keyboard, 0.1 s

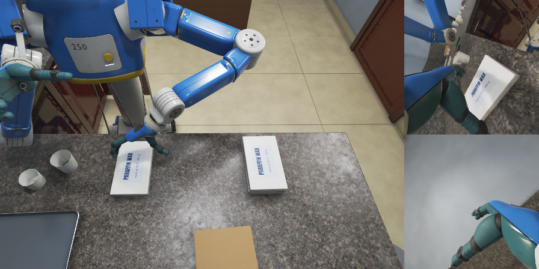R -267 287 269, 92 -17 -36, -39 -28 -88, 96, tips 15 -12 123, 21 106 124, 4 106 125. L -191 690 360, 1 91 -42, 100 0 1, 96, tips 15 36 106, 21 -130 107, 5 -131 108. Camera 1558, 1 84 54, 100 -1 0

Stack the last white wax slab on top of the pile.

L> a7 f2
